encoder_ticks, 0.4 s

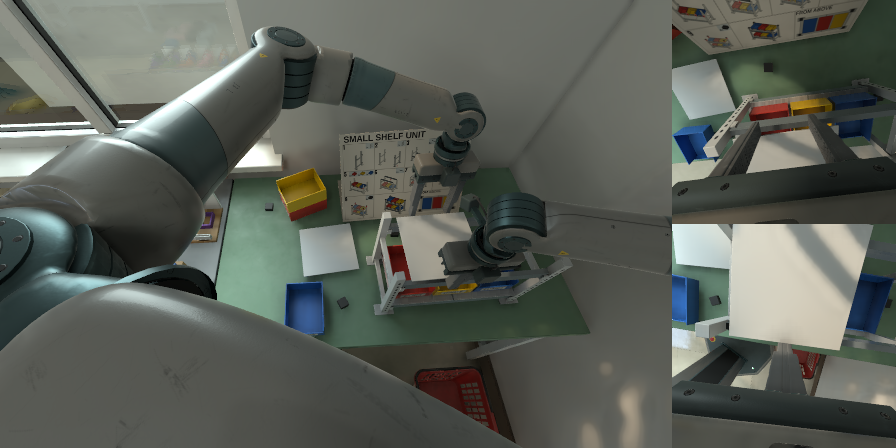R joints 78 31 -104 126 -112 80 -113, 437 -98 254, 2 1 -100, 53 -85 0, 0. L joints 82 15 -102 83 -89 74 -80, 604 6 253, -12 -7 -99, 53 -85 0, 80. Torso joints 935. Base. Head 27 58. Camera 120 31 865, 47 24 -85, 45 -89 0
2937,2397,863,3484,775,2958,761,0,2976,2217,890,2995,1036,2887,1140,80,935,0,0,2048,2353,2708

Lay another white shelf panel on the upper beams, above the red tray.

2930,2391,861,3480,748,2951,768,0,2966,2218,890,2997,1041,2881,1136,80,935,0,0,2048,2352,2708
